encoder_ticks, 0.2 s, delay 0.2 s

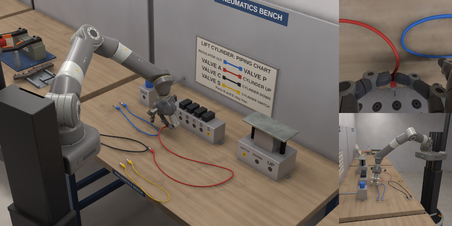R joints -31 72 -48 90 -91 -51 73, 695 -27 42, 17 -2 -99, 33 94 4, 4, tips 0 -20 160, 30 93 177, 0 8 162, -30 93 177. Torso joints 875. Base. Camera -958 -1121 1401, 70 46 -54, 55 -84 0
1694,2872,1497,3074,1016,1473,2877,4,0,-20,160,30,93,177,0,8,162,-30,93,177,875,0,0,2048

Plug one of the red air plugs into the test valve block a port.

1696,2870,1498,3073,1018,1474,2879,0,0,-10,154,30,94,177,0,-6,153,-30,94,177,875,0,0,2048
